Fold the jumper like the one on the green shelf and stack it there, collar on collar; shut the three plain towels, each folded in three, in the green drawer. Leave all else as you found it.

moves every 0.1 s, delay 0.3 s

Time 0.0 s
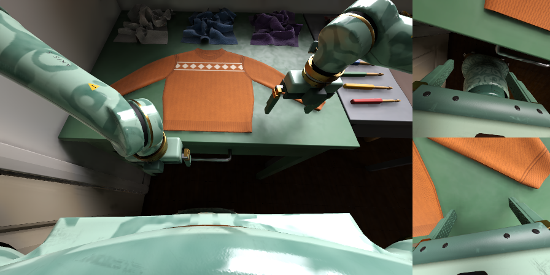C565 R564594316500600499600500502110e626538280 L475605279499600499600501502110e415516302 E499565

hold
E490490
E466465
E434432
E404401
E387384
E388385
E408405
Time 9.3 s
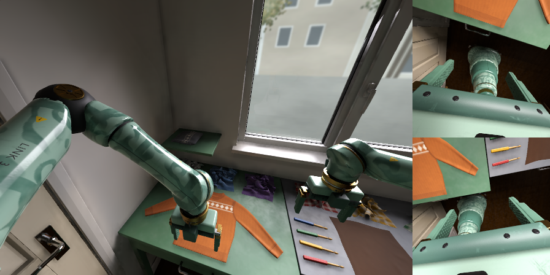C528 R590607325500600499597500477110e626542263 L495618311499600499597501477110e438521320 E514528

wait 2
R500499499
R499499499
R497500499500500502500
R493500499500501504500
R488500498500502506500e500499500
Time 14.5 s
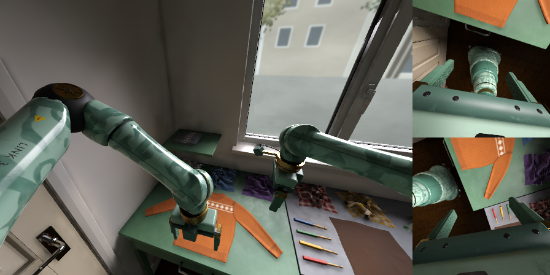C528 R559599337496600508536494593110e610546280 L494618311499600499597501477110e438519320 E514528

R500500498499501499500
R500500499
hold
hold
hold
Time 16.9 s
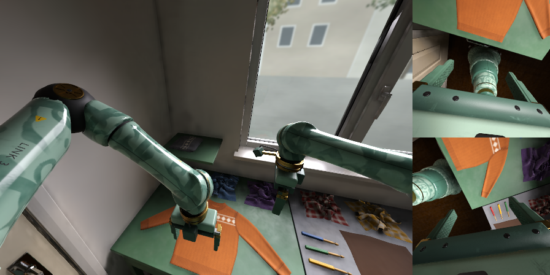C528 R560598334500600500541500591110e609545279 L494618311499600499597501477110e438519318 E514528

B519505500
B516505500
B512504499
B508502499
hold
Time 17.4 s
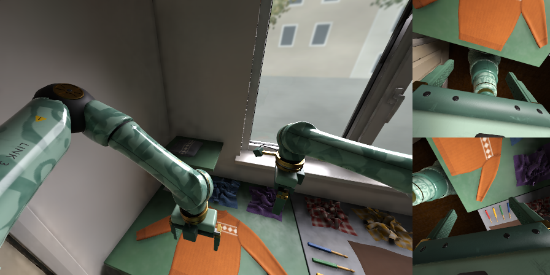C528 R560598334500600500541500591110e609545279 L494618311499600499597501477110e438519319 E514528

hold
hold
hold
L500500500
hold
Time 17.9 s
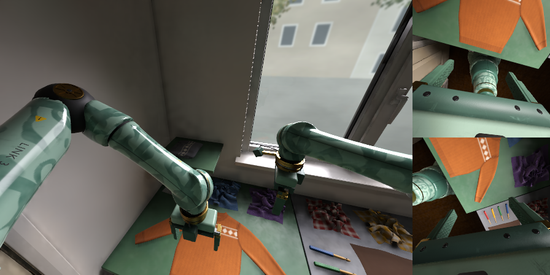C528 R560598334500600500541500591110e609545281 L494618311499600499597501477110e437520320 E514528

hold
hold
hold
hold
hold
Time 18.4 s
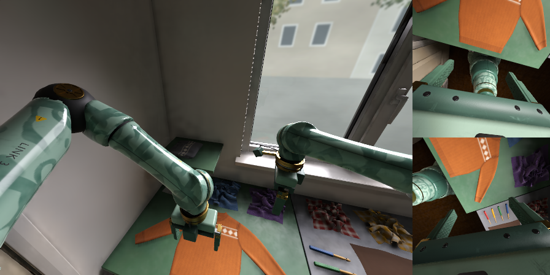C528 R560598334500600500541500591110e609545281 L495618311499600499597501477110e438519320 E514528

R500501499 L500501500
R500505499e500503500 L500505499e500505500
R500510500e501507501 L500510499e501509501
R500514500e501512501 L500514500e501514501
R500518500e501516502 L500517501e501517502
R500523500e502520502 L500522499e501521503
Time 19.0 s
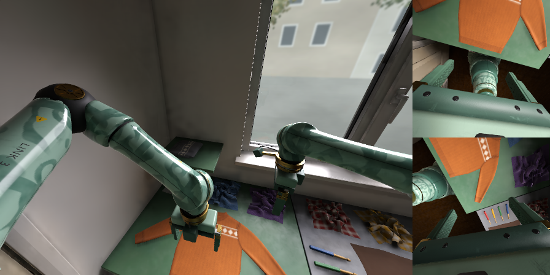C528 R560598334500600500541500591110e609544280 L495618311499600499597501477110e438519320 E514528

R500525500e502522502 L500526499e502524504
R500526500e502523502 L500526500e502525504
R500522500e502521503 L500522500e501521504
R500520499e502519503 L500520499e501520503
R500520499e502519503 L500520499e501520503
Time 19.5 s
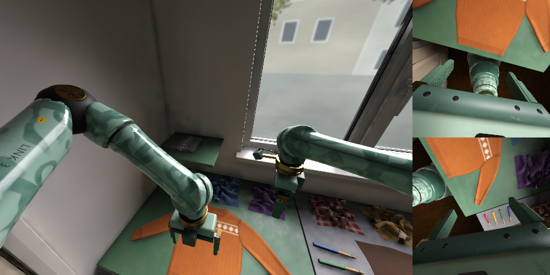C528 R559600332500600500541500591110e609543279 L494620309499600499597501477110e438519319 E514528

R500523499e502522503 L500523500e502522504
R499521500e502520503 L500522500e502520504
R499520500e502519503 L500520499e501519504
R500518500e502518503 L499518499e501518504
R500517500e502516503 L499516500e501516503
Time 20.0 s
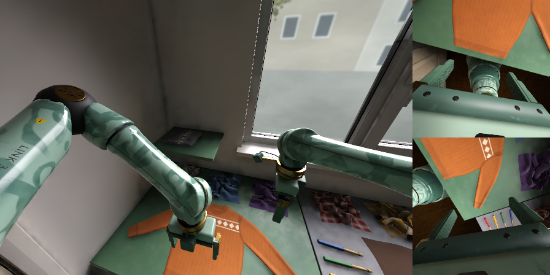C528 R559601329500600500541500591110e610543278 L493620307499600499597501477110e438519319 E514528

R500517499499500500500e503517503 L500517500499500500500e501517504
R500518499e503518503 L500518500e502519504
R500518500e503518503 L500519500e502518505
R500517500e503516503 L500517499e502517504
R500518499e504518503 L500518499e502518505
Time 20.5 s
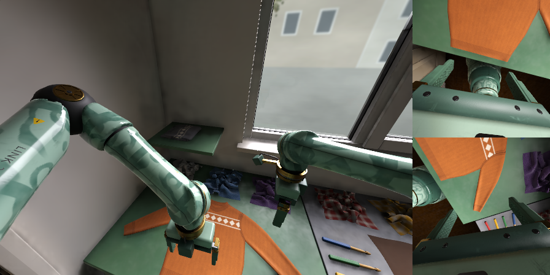C528 R558601326500600499541501591110e611543277 L493620304499600498597500476110e438519318 E514528

R500519499e504518504 L500518500e502518505
R500521500e504519504 L500521500e503520506
R500521500e504520504 L499521499e503520506
R499519500e504519504 L499519499e503519506
R499519499e504518504 L500519499e503519506
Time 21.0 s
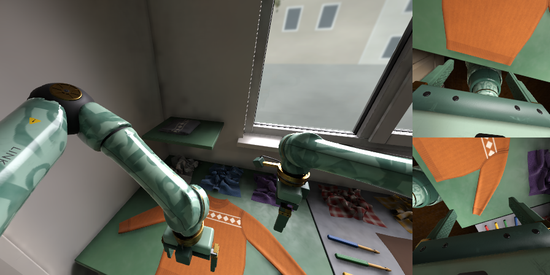C528 R557600323500600499541501591110e611541275 L492620300499600498597500477110e439518317 E514528

R500518499e504517504 L500518500e503518506
R500518500e504517504 L500519500e504518506
R500517500e504516504 L500518500e504517506
R500517499e504516504 L500517499e504517506
R500515499e504514504 L500515499501500500500e504514505
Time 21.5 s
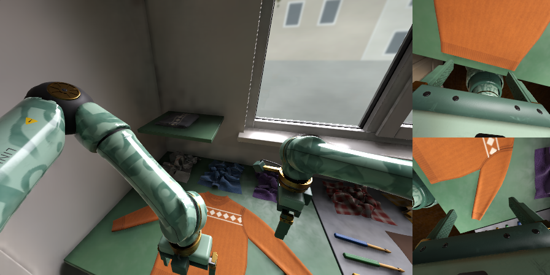C528 R556600318500600499541501591110e612541273 L491620296499600498597500477110e439517316 E514528

R499511499501500500500e504512504 L499512499e503511504
R499506499e503507503 L499507499e502506502
Re502502501
hold
R500500499
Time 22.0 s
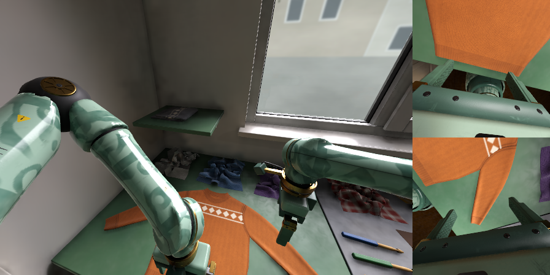C528 R555598314500600500541500591110e613539271 L490618291499600499597501477110e440515314 E514528

hold
hold
E499502
E495519
E488546
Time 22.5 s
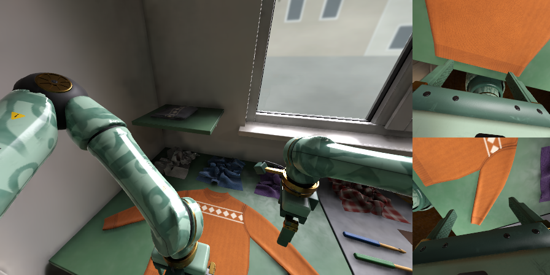C528 R555597313500600500541500591110e613538271 L489617291499600499597501476110e440515314 E514528

E481574
E478586
E481575
E488548
hold
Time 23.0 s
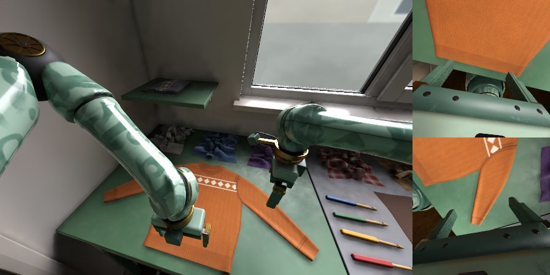C539 R550593317500600500536500593110e611534278 L486613292499600499598501482110e435511312 E511540

hold
hold
hold
hold
hold
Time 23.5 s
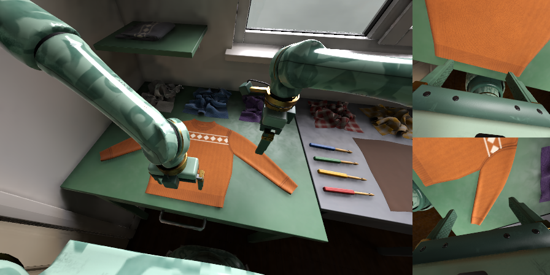C552 R546590322500600500531500595110e608531286 L483609293499600499599501487110e431507311 E508552

R498501503 L499498506500503500500
R496502507500501500493 L498496514500507500493
R494503511 L496494522500511500500
R492505514500502500489 L494493527500514500494
R491506516 L494494530501516500500
R491507516500502500495 L495495531501516500495
R492508515500502500500 L495495531500516500500
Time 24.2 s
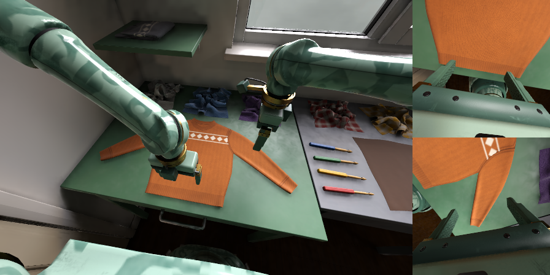C552 R544591325500600500532500595103e606531288 L482608299499600499597500478103e427507310 E508552

R492508515501502500495 L496496530500516500495
R491508516501502500500 L496497530501515500500
R491509516501502500495 L496498531501515500495
R491511515500502500500 L496498532501516500500
R491510515500502500495 L496499531501516500496
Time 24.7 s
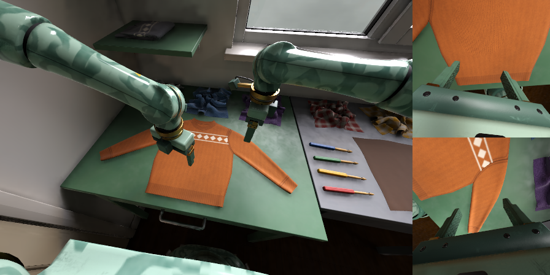C552 R540595334500600499535500594087e599534293 L479605315499600499586500450087e419511309 E508552

R491510515501502500500 L497499531501516500500
R491511515501502501493 L497500531500516500493
R491512515 L498501531500516500500
R491513515500502500493 L498503531501515500493
R491514515 L498506532501515499500
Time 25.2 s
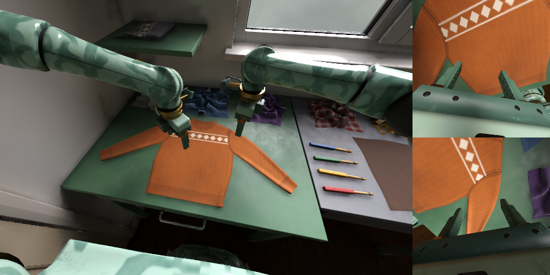C552 R534601343501600500539500592070e588540297 L477605334499600500566500425071e417518311 E508552

R491515515501502500493 L498509532501516499493
R491516515 L498513532501516500500
R490517514501502500493 L499516531501515500493
R490518514 L499518531501516500500
R490518515501501500497 L499519531501515500496
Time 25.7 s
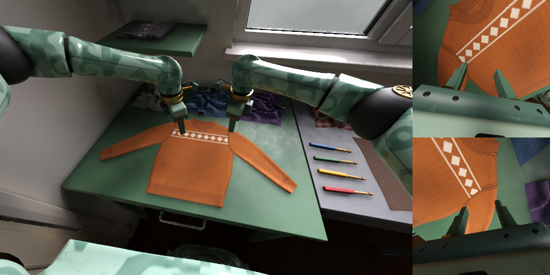C552 R530608351500600499542501591056e580544299 L476608350500600499543499410057e420526313 E508552

R492515512501501500500 L500516526501512500500
R495510508 L501512518501509500500
R497504504 L501506509502505500500
R499501501
L500499500
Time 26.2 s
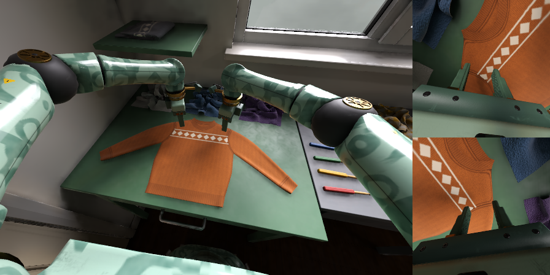C552 R524618359500600499544500590046e564551300 L475618367500600499516499401046e430539316 E508552

R500500499500501500500
hold
hold
hold
hold
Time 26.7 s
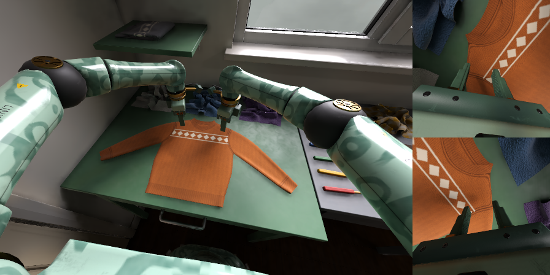C552 R524619360500600500545500589046e563551300 L475619368500600500513500401046e430540317 E508552

hold
L500498499
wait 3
R499500502 L499501503500499500500
R498502505500501500496 L499503506500498500497
R497505507500503500500 L499506508500498500500
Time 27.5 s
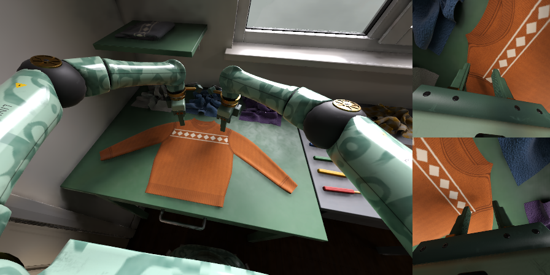C552 R524619360500600500545500589046e563551300 L475618368500600500513500401046e430540317 E508552

R497507507500503500500 L499508508500497500497
R499508504500502500500 L499509505e509505501
R500509501501502500500 L499510502500499500500
R500509500501501500500 L500509500500499500500
R500508500 L500507500
